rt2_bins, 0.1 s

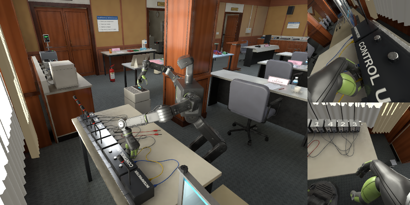R 383 -340 1078, -34 36 -87, 93 0 -37, 44, tips 15 17 124, 24 76 125, 7 77 125, -10 41 66, -21 39 60. L 494 432 841, 7 5 -100, 61 -79 1, 5, tips 16 -37 123, 26 -58 126, 6 -58 125, -10 -43 56, -22 -42 51. Base. Camera 412 1372 1642, -7 -91 -40, -100 8 0

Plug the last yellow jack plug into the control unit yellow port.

0 128 128 128 128 128 128 136 128 128 128 128 128 128 128 128 128 128 128 128 128 128 128 129 128 127 128 128 128 255 126 138 137 130 120 132 129 121 132 128 129 130 128 128 128 128 128 128
